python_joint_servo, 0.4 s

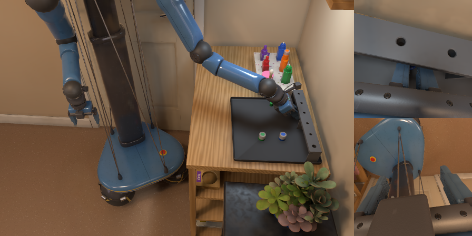R joints 8 -42 128 0 -94 12, 147 -225 807, -14 2 -99, -35 -94 3, 94. L joints 34 27 57 -30 -47 -137, 568 645 845, 30 64 -70, 90 -43 0, 17. Torso joints 717. Base. Camera 1224 -178 1821, -65 25 -72, 40 92 -5
right.servo_j([0.140, -0.733, 2.237, 0.001, -1.643, 0.217])
right.gripper.move(0.094)
left.servo_j([0.599, 0.469, 0.992, -0.517, -0.814, -2.383])
left.gripper.move(0.017)
torso.move(0.717)
base.move(0.000, 0.000, 0.000)

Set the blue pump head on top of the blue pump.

right.servo_j([0.143, -0.734, 2.237, 0.001, -1.642, 0.214])
left.servo_j([0.579, 0.398, 1.163, -0.489, -0.912, -2.425])
left.gripper.move(0.009)
